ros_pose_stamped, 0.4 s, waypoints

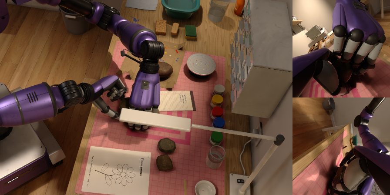R 630 510 69, 50 48 -72, -71 71 -2, 49, tips 29 26 218, 29 125 219, 11 79 109, -18 75 98, -39 74 89. L 685 560 29, 0 -1 -100, -70 72 -1, 98, tips 27 -20 218, 38 -147 221, 7 -141 219, -24 -142 214, -48 -141 191. Camera 1422 -59 1422, -45 41 -79, 60 80 7
right_pose: {position: {x: 0.6299, y: 0.5100, z: 0.0685}, orientation: {x: -0.360, y: 0.855, z: 0.133, w: 0.350}}
right_gripper: {position: 0.0495}
right_thumb: {thumb_x: 0.0293, thumb_y: 0.0261, thumb_z: 0.2178}
right_index: {index_x: 0.0287, index_y: 0.1249, index_z: 0.2191}
right_middle: {middle_x: 0.0112, middle_y: 0.0787, middle_z: 0.1092}
right_ring: {ring_x: -0.0178, ring_y: 0.0747, ring_z: 0.0981}
right_little: {little_x: -0.0386, little_y: 0.0736, little_z: 0.0891}
left_pose: {position: {x: 0.6850, y: 0.5605, z: 0.0291}, orientation: {x: 0.376, y: -0.926, z: 0.006, w: 0.004}}
left_gripper: {position: 0.0975}
left_thumb: {thumb_x: 0.0269, thumb_y: -0.0201, thumb_z: 0.2175}
left_index: {index_x: 0.0384, index_y: -0.1470, index_z: 0.2209}
left_middle: {middle_x: 0.0065, middle_y: -0.1406, middle_z: 0.2190}
left_ring: {ring_x: -0.0242, ring_y: -0.1416, ring_z: 0.2142}
left_little: {little_x: -0.0483, little_y: -0.1407, little_z: 0.1914}

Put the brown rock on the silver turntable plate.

right_pose: {position: {x: 0.6342, y: 0.5126, z: 0.0688}, orientation: {x: -0.357, y: 0.855, z: 0.138, w: 0.351}}
right_gripper: {position: 0.0335}
right_thumb: {thumb_x: 0.0292, thumb_y: 0.0445, thumb_z: 0.2157}
right_index: {index_x: 0.0296, index_y: 0.1069, index_z: 0.2161}
right_middle: {middle_x: 0.0112, middle_y: 0.0788, middle_z: 0.1091}
right_ring: {ring_x: -0.0182, ring_y: 0.0752, ring_z: 0.0976}
right_little: {little_x: -0.0377, little_y: 0.0736, little_z: 0.0891}
left_pose: {position: {x: 0.6837, y: 0.5608, z: 0.0299}, orientation: {x: 0.378, y: -0.926, z: 0.002, w: 0.003}}
left_gripper: {position: 0.0828}
left_thumb: {thumb_x: 0.0279, thumb_y: -0.0388, thumb_z: 0.2166}
left_index: {index_x: 0.0379, index_y: -0.1360, index_z: 0.2204}
left_middle: {middle_x: 0.0071, middle_y: -0.1304, middle_z: 0.2169}
left_ring: {ring_x: -0.0237, ring_y: -0.1357, ring_z: 0.2138}
left_little: {little_x: -0.0482, little_y: -0.1405, little_z: 0.1915}
